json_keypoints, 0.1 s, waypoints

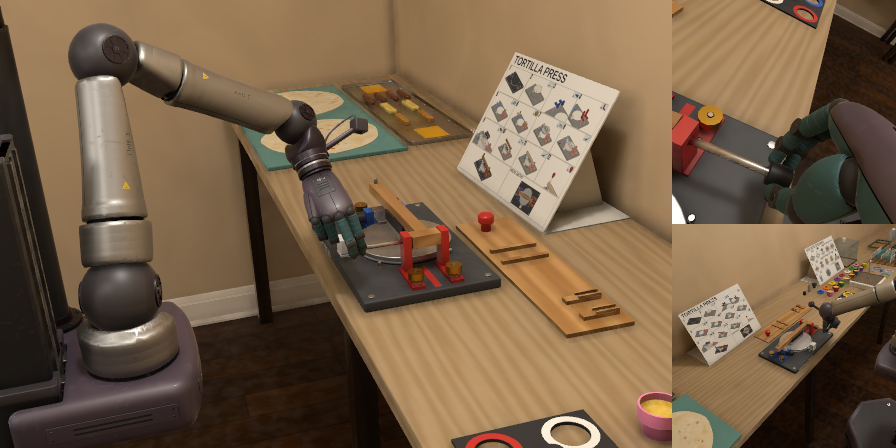R 446 130 88, 25 -1 -97, -4 -100 0, 15, tips 14 33 124, 23 62 126, 7 64 125, -10 43 56, -22 42 51. Base. Camera 127 -1145 682, 20 90 -39, 97 -25 -7
{"arm": {"points": [415.6, 131.5, 204.1, 446.2, 148.1, 88.0, 444.8, 112.8, 87.9], "thumb": [14.4, 32.7, 124.2], "index": [23.3, 62.4, 125.7], "middle": [7.1, 63.5, 124.6], "ring": [-9.9, 42.6, 55.7], "little": [-21.7, 42.1, 51.1]}, "base": [0.0, 0.0, 0.000]}

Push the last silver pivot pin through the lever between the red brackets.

{"arm": {"points": [434.2, 132.7, 204.1, 464.9, 142.3, 88.0, 464.1, 121.3, 87.9], "thumb": [20.1, 64.5, 109.9], "index": [21.4, 44.1, 118.6], "middle": [5.8, 48.8, 117.8], "ring": [-10.1, 42.8, 55.5], "little": [-21.9, 42.0, 51.6]}, "base": [0.8, -0.5, 0.000]}
